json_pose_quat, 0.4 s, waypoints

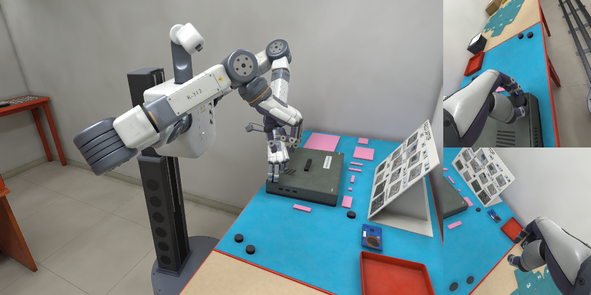R 460 -340 337, 0 0 -100, 98 18 0, 15, tips 15 25 125, 15 68 125, 6 43 74, -10 41 66, -22 39 60. L 396 -30 69, 0 0 -100, -24 97 0, 21, tips 16 -27 124, 25 -63 126, 6 -63 125, -10 -42 56, -22 -42 51. Base. Camera 520 -978 628, -30 86 -41, 95 30 -5
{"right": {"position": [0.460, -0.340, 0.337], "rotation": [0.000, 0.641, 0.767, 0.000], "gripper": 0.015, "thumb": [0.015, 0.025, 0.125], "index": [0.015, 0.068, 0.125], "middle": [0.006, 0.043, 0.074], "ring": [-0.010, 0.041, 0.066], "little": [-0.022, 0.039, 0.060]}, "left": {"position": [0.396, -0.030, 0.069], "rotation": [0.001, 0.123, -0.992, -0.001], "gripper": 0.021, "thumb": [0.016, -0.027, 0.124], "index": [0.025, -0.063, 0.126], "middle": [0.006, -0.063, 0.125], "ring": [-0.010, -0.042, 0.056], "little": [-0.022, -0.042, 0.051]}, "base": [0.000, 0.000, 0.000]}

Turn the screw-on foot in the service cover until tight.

{"right": {"thumb": [0.015, 0.026, 0.125], "middle": [0.006, 0.043, 0.075], "little": [-0.021, 0.039, 0.060]}, "left": {"position": [0.395, -0.030, 0.068], "rotation": [0.003, 0.245, -0.969, -0.001], "gripper": 0.039, "thumb": [0.015, -0.019, 0.125], "index": [0.024, -0.075, 0.126], "middle": [0.006, -0.073, 0.125], "ring": [-0.010, -0.041, 0.060], "little": [-0.022, -0.040, 0.054]}}
